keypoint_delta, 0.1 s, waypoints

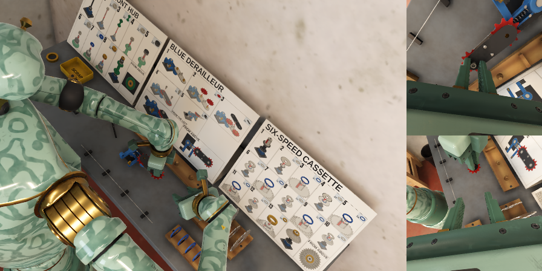R 105 1144 621, -37 71 60, 85 -1 52, 38. L 31 1242 756, 0 100 0, 23 0 97, 16. Base. Camera 1314, 12 80 59, 99 -14 0

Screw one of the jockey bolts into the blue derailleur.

R500500500 L500500500468500491532500507 B500501500
